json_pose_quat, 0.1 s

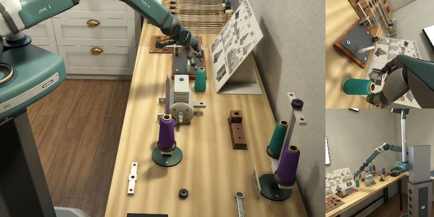R 299 710 135, 43 9 -90, -21 98 0, 34, tips 15 13 125, 15 81 125, 6 43 74. Base. Camera 914 -401 848, -46 65 -60, 81 58 0
{"arm": {"position": [0.299, 0.710, 0.135], "rotation": [0.223, -0.104, 0.969, 0.024], "gripper": 0.034, "thumb": [0.015, 0.013, 0.125], "index": [0.015, 0.081, 0.125], "middle": [0.006, 0.043, 0.074]}, "base": [0.000, 0.000, 0.000]}

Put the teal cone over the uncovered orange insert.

{"arm": {"position": [0.302, 0.710, 0.126], "rotation": [0.224, -0.103, 0.969, 0.024], "index": [0.015, 0.082, 0.125]}}
